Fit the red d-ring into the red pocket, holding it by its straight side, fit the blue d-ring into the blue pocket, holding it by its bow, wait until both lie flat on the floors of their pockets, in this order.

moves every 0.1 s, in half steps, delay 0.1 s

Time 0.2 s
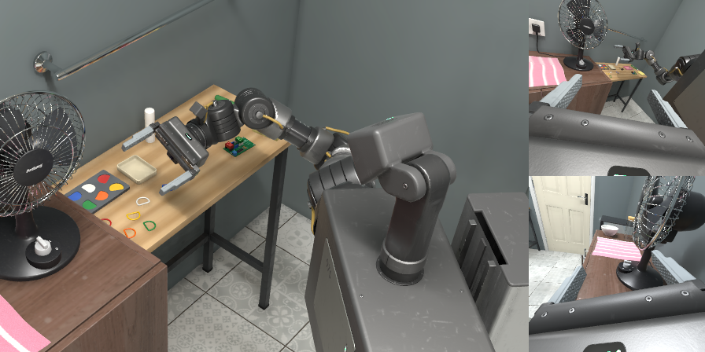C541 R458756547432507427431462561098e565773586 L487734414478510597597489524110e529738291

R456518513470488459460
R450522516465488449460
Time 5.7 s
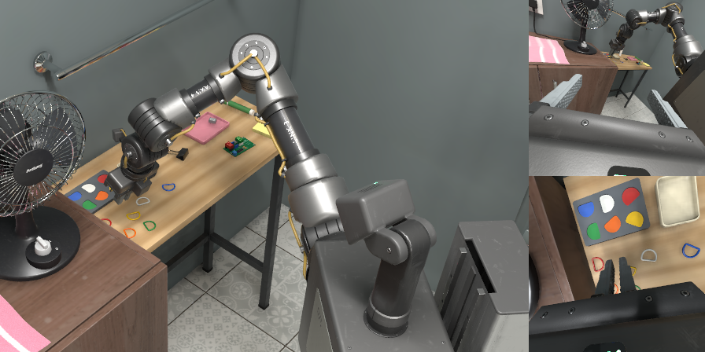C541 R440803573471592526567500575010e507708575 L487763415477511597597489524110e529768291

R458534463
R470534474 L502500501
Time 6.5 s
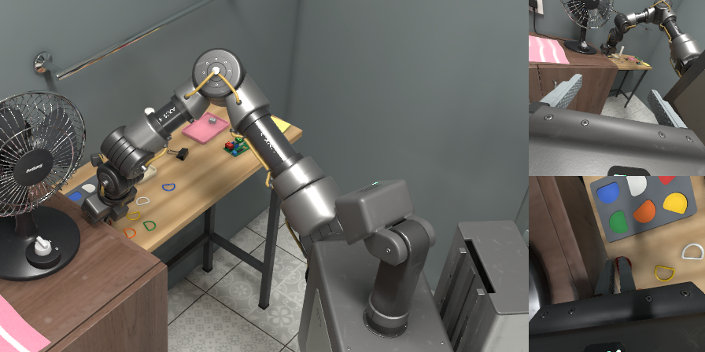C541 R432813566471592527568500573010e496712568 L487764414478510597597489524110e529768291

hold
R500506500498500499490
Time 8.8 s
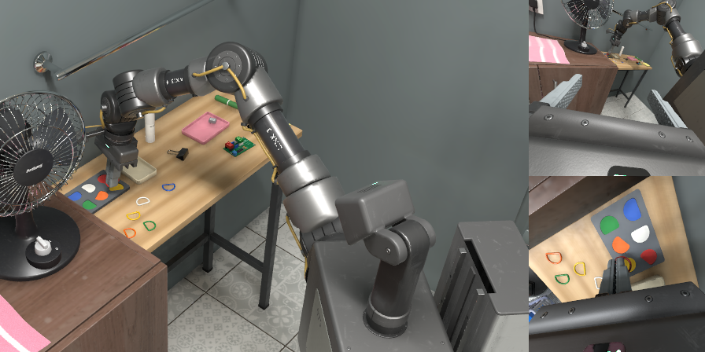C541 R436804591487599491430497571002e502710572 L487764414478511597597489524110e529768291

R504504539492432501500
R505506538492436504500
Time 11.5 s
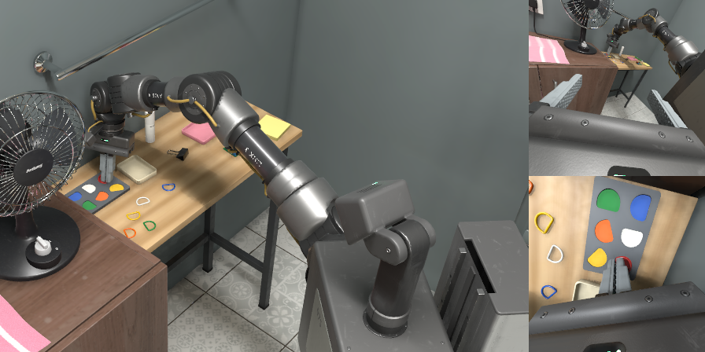C541 R430811600493597478402498522009e491725571 L487764414478511597597489524110e529768291

hold
hold
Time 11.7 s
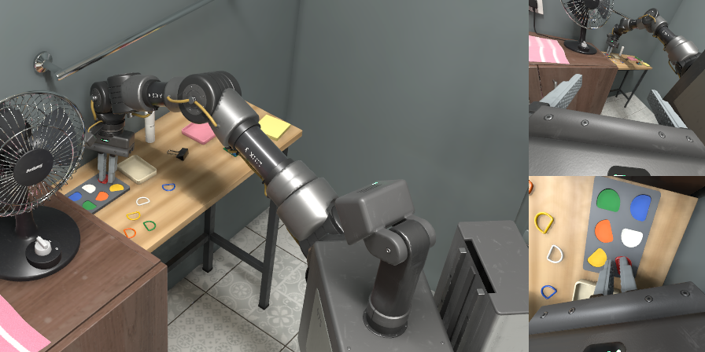C541 R430811600493597478402498522011e491725571 L487764414478511597597489524110e529768291

R500500500
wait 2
R503488500
R511476498500502500500
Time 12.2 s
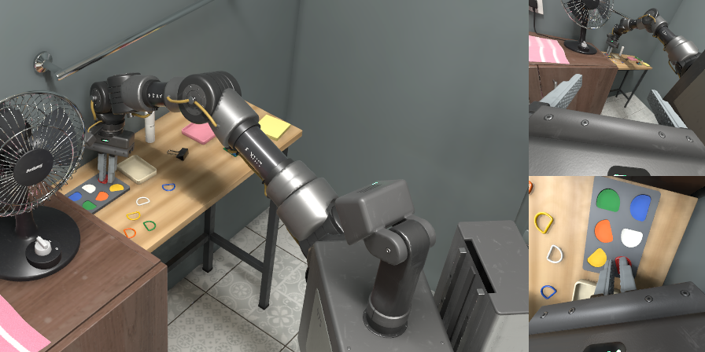C541 R430811601494597478402498522011e491725571 L487764415478511597597489524110e529768291

R528466495500506500500
R543466494500508500500
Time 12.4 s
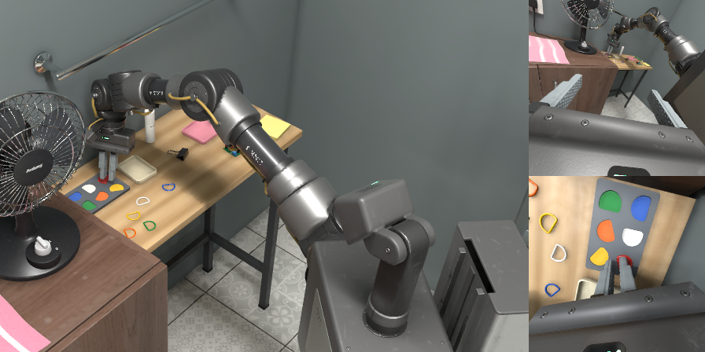C541 R432808600493597479403498523011e493721571 L487764415478511597597489524110e529768291

R538478495500508500500
hold
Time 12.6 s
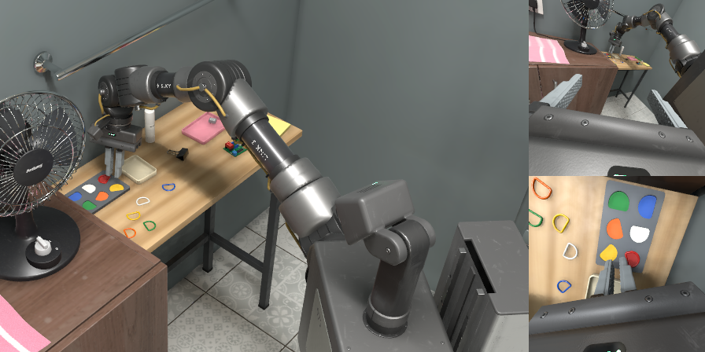C541 R437805599492597479403498526011e497716572 L487764414478510597597489524110e529768291

hold
hold
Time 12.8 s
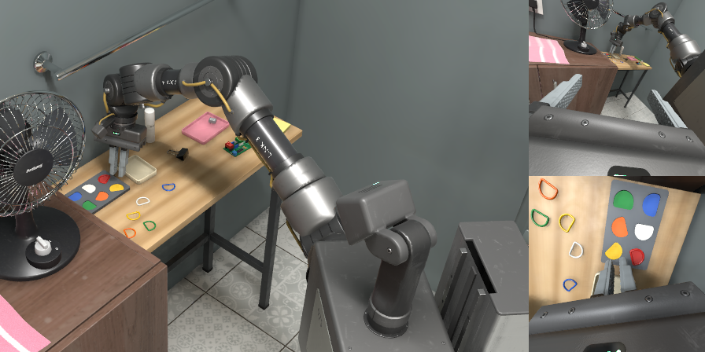C541 R437805599492597479404498527011e498716573 L487764415478511597597489524110e529768291

hold
R513494495503520500500
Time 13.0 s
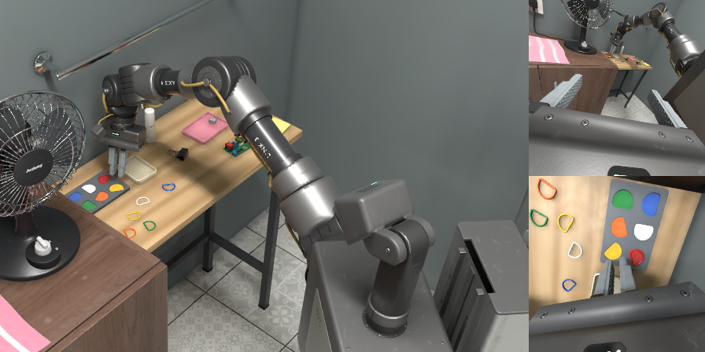C541 R437805599492597479404498527011e498716572 L487764414478511597597489524110e529768291

R526492491504542501500e550474523
R538490488505560503500e575468535
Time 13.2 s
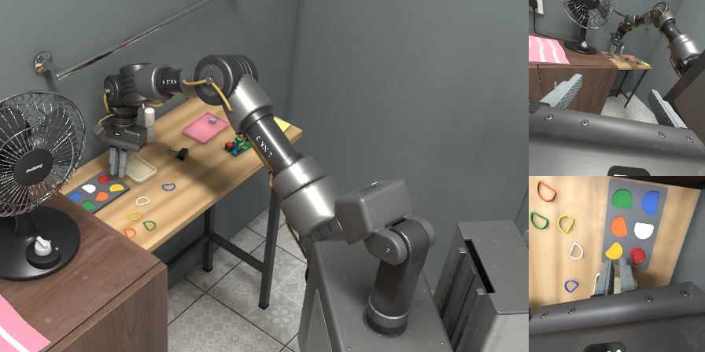C541 R440804598488598482410497543011e501713574 L487764414478510597597489524110e529768291

R542492485504566505500
R545494485501568506500
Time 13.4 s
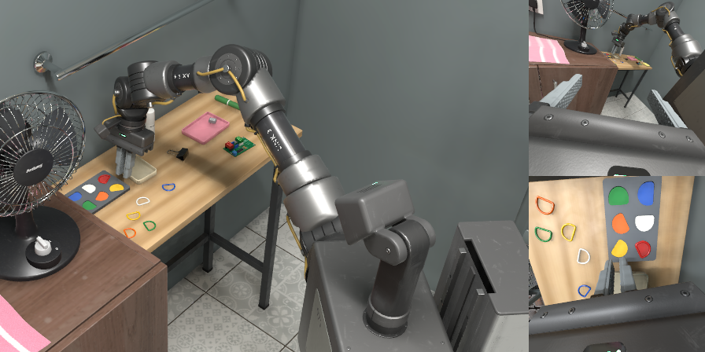C541 R443804597484598486418495557011e510711578 L487764414478510597597489523110e529768291

R543496484500568507500
R543498484497568508500
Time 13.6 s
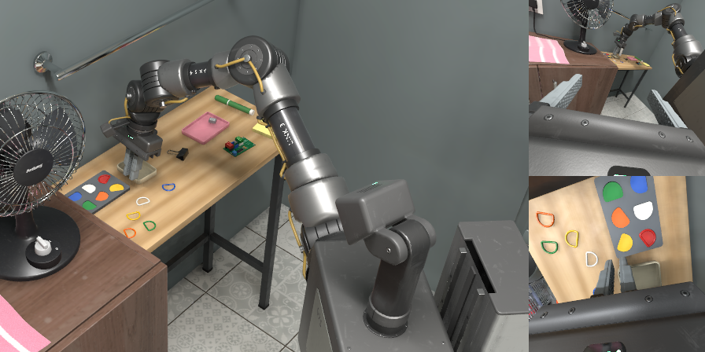C541 R447803596479597490433493574011e519710582 L487764414478510597597489524110e529768291

R545500485496570509500
R542502485495568511500
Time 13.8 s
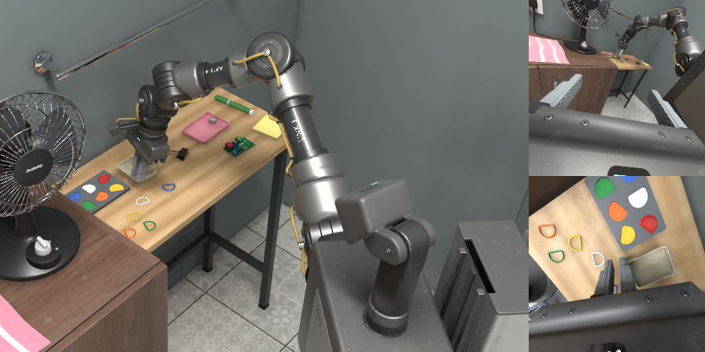C541 R451803594474596494453493588011e527711585 L487764414478510597597489524110e529768291

R543502484494568513500
R542504485490566515500
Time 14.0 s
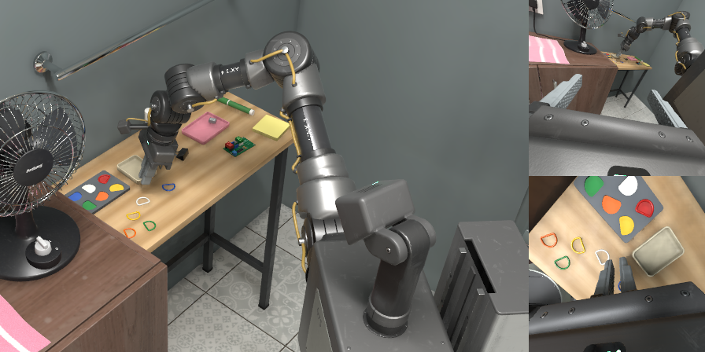C541 R456803592468595500480493598011e535713588 L487764414478510597597489524110e529768291

R542506485490564515500
R535508488490556515500
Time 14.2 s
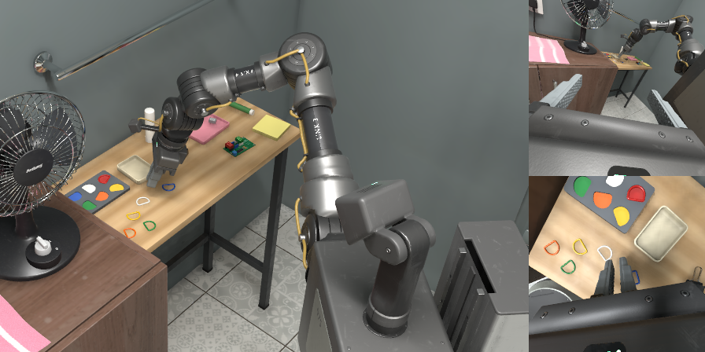C541 R460804591463593504501496600011e542715591 L487764415478510597597489524110e529768291

R530508489492544511500
R517506493494526508500
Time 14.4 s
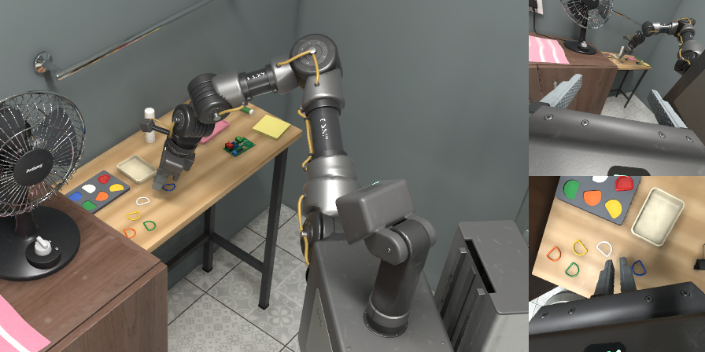C541 R463805590460591507515499599011e546716591 L487764414478510597597489524110e529768291

hold
hold
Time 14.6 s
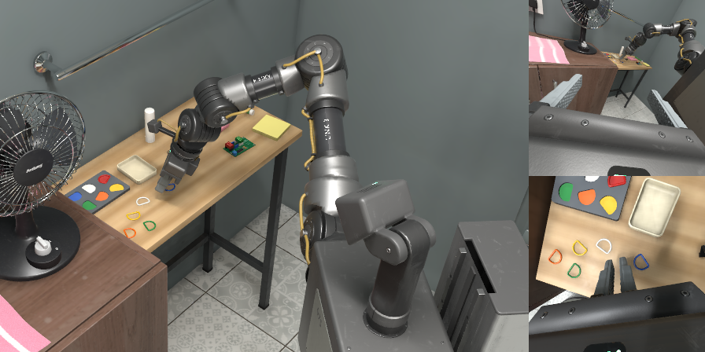C541 R463805590459591507517500599011e548716591 L487764414478510597597489524110e529768291

hold
R505508518
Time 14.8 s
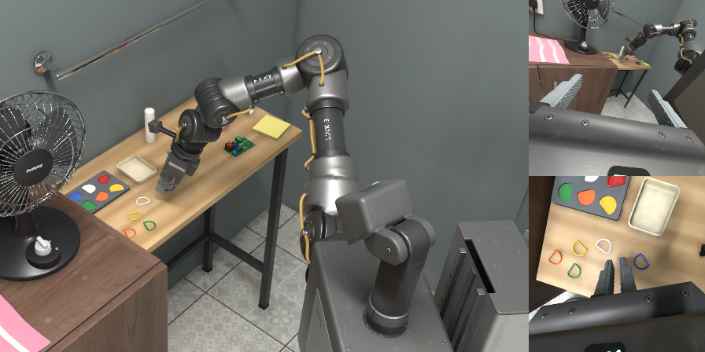C541 R463805590459591507517500599011e548716591 L487764414478511597597489524110e529768291

R508518535
R509526540
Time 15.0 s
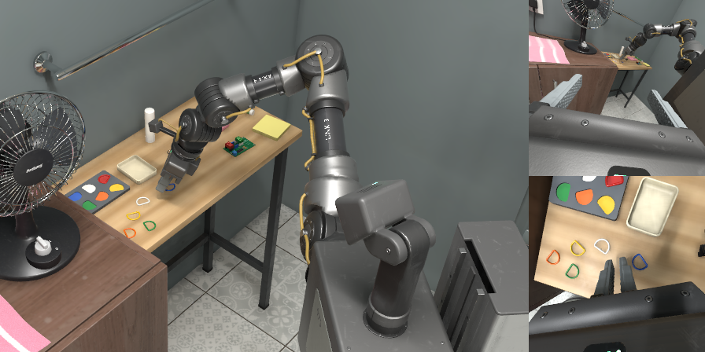C541 R464807593459591507517500599011e548716592 L487764414478510597597489524110e529768291

R507528529498502499500
R505526518
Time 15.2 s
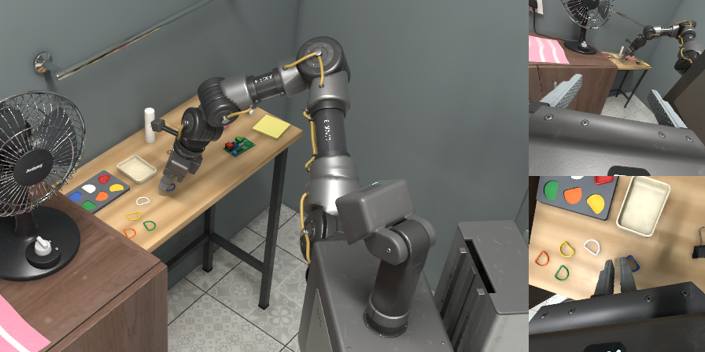C541 R465809596460591507517500599011e548718593 L487764415478511597597489524110e529768291

R501520508
R500516503
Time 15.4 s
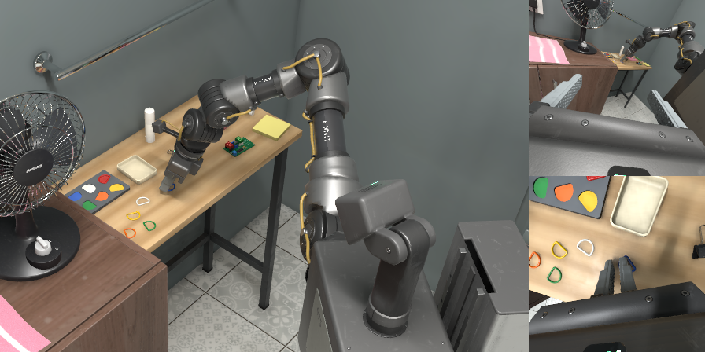C541 R465812597460591507517500598011e548719593 L487764414478510597597489524110e529768291

R502514501
hold
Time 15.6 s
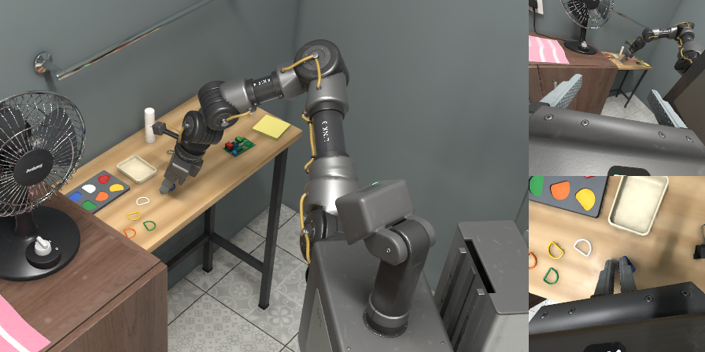C541 R465813597460591507518500598011e548720593 L487764414478510597597489524110e529768291

R500504500
hold
hold
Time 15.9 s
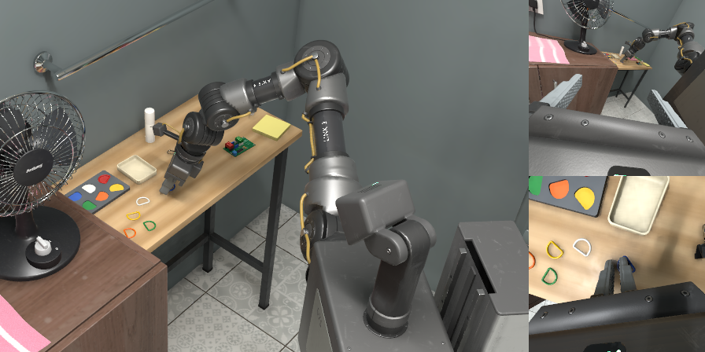C541 R465813597460591507518500598011e548720593 L487764414478510597597489524110e529768291

R500504500500500500489
hold
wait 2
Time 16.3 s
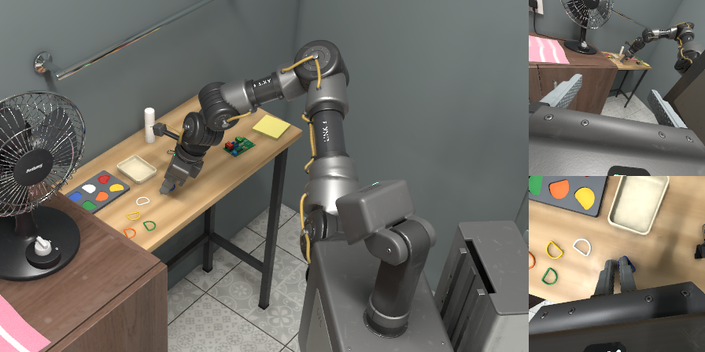C541 R465813597459591507518500598003e548720593 L487764414478510597597489524110e529768291

hold
hold
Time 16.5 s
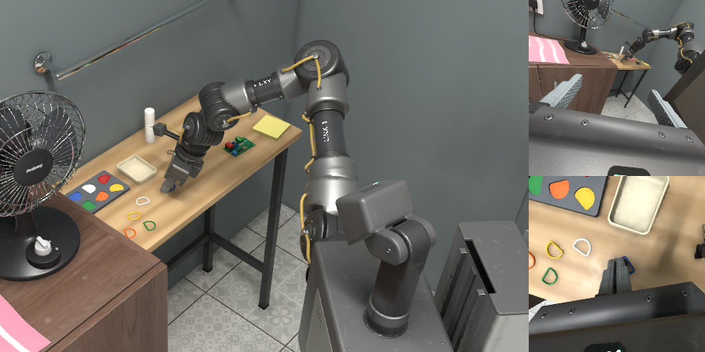C541 R465813597459591507518500598002e548720593 L487764414478510597597489524110e529768291

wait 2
R496488499500496500500
R487472498498490499500
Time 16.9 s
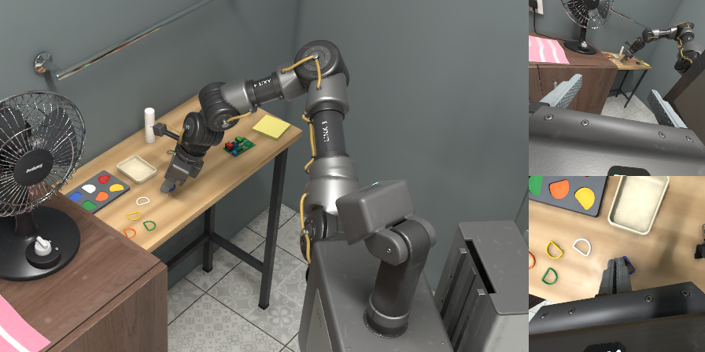C541 R465813597459591507517500599002e548720593 L487764414478510597597489524110e529768291

R461456492497480498500
R437452485495468497500
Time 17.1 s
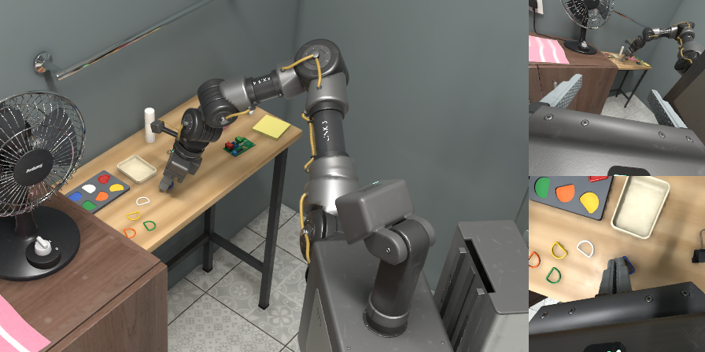C541 R460807596460592502509501600002e547719593 L487764414477510597597489524110e529768291

R412464480492458497500e429508494
R398478478490454500500e410510489
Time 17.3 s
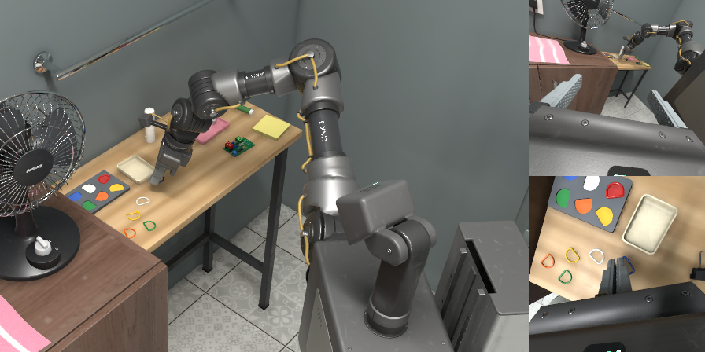C541 R454804595461592497498503600002e540719592 L487764414477510597597489524110e529768291

R392490476490452503500
R394494477491452506500
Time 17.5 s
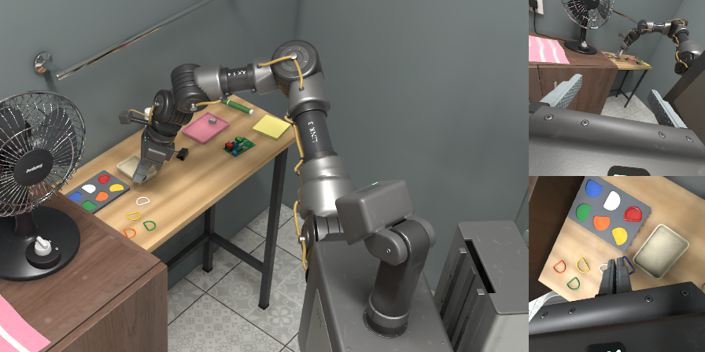C541 R441803592462591485478507597002e530720591 L487764415477511597597489524110e529768291

R400500476490454508500
R406504478491458509500
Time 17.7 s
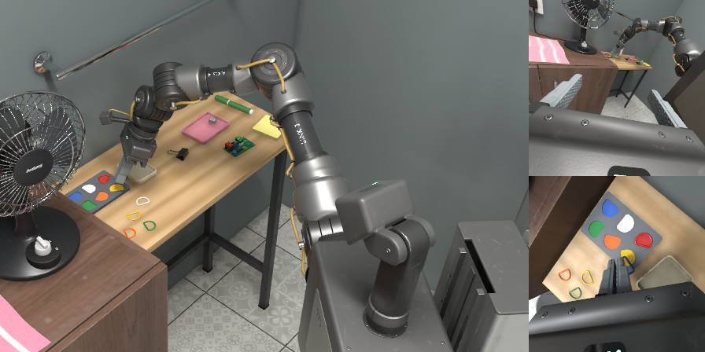C541 R434803591463590478467509594002e520721588 L487764414477511597597489524110e529768291

R422508482491466509500
R440506488494474508500
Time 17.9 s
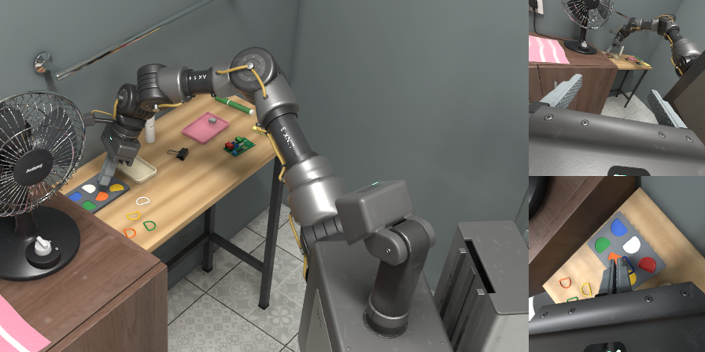C541 R426804589464589471455511589002e511722584 L487764414477511597597489524110e529768291

R467502492
R486500495499494504500
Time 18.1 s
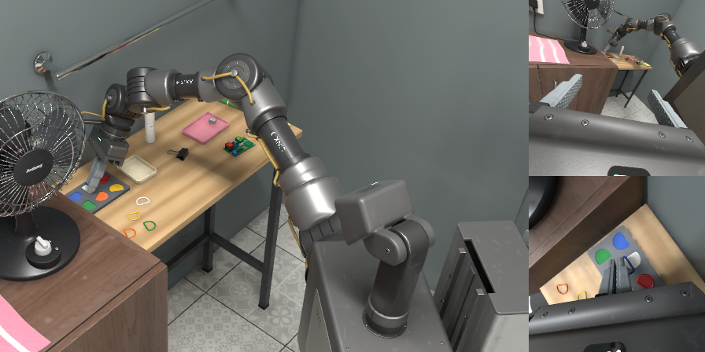C541 R422805588465588468450511586002e507724583 L487764415477511597597489524110e529768291

hold
hold
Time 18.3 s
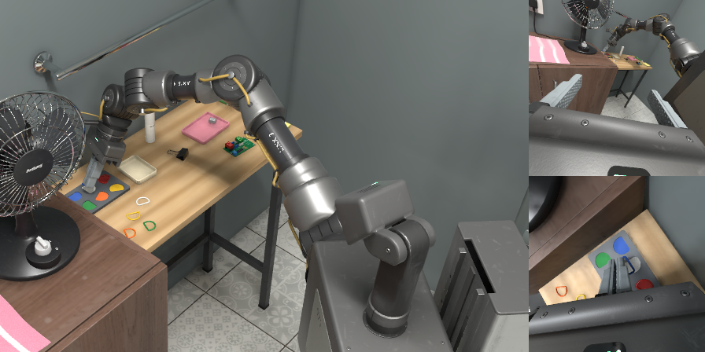C541 R422805588464587468449511585002e507724583 L487764414478511597597489524110e529768291

hold
R484504489
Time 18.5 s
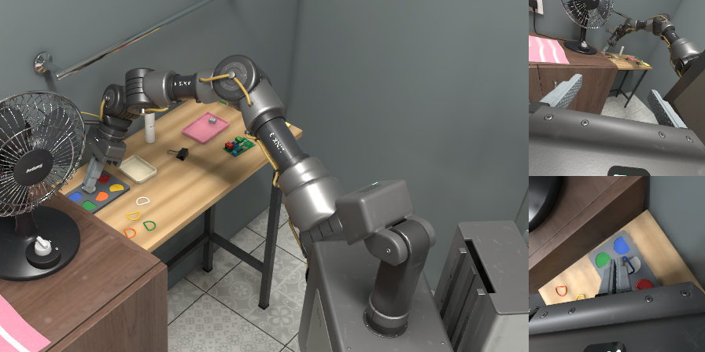C541 R422805588464587468449511586002e507724583 L487764414478511597597489524110e529768291

R470510477498502499500
R463514469
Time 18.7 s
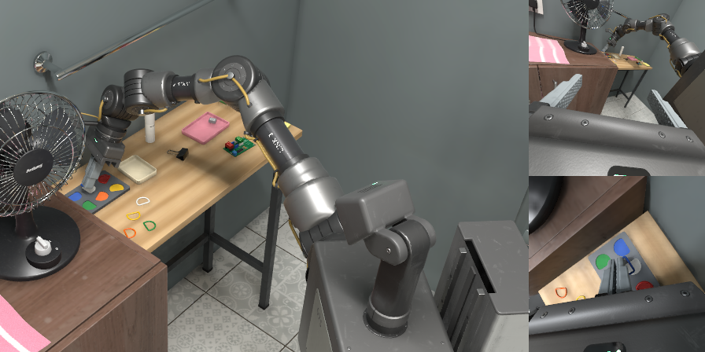C541 R418806585464587467450512586002e504725581 L487764414477511597597489524110e529768291

R469516474
R478516482
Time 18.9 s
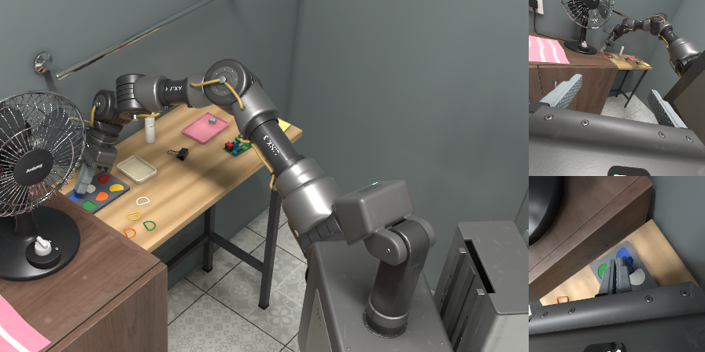C541 R415808583464587467450512586002e501726580 L487764414477511597597489524110e529768291

R487516491
R493516495
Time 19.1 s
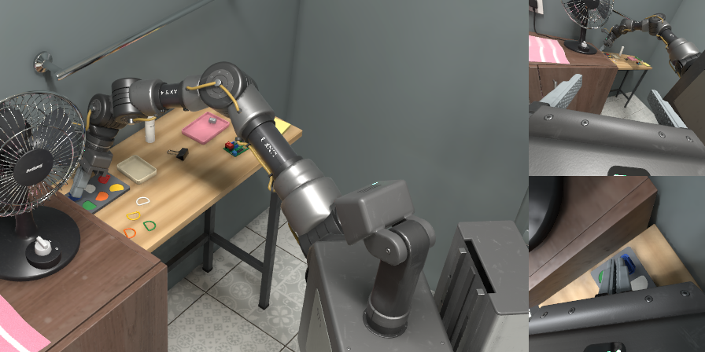C541 R414809582464587467450512586002e500727579 L487764414478511597597489524110e529768291

R497512498
hold
